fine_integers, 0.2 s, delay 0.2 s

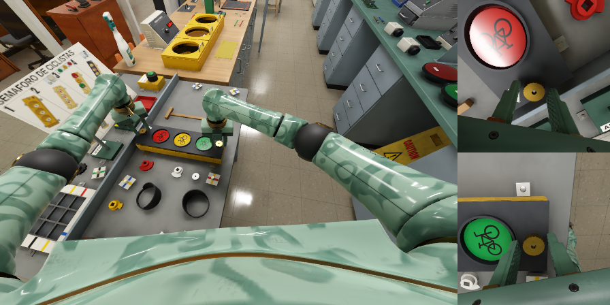R 477 13 76, 0 0 -100, -5 -100 0, 38. L 566 345 79, 1 1 -100, -46 89 0, 38. Base. Camera 108 -4 589, 53 -3 -85, -6 -100 0
47681,1276,7619,-31398,820,-6,3845,56602,34506,7922,-7440,30353,126,3833,0,0,0

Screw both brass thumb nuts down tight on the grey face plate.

47687,1313,7666,-28476,-13195,-51,3845,56523,34454,7927,-20161,23903,-89,3832,3,19,-3
